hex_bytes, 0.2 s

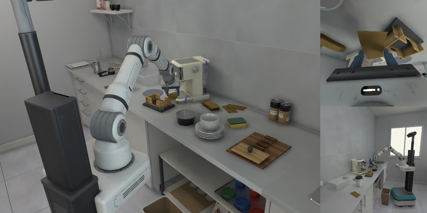R 44 634 1585, 15 88 45, -98 7 19, 60. Base. Camera 758, -3 41 91, 100 6 0

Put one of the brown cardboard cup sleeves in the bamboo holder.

77E95D82C7347F06507B9800800800
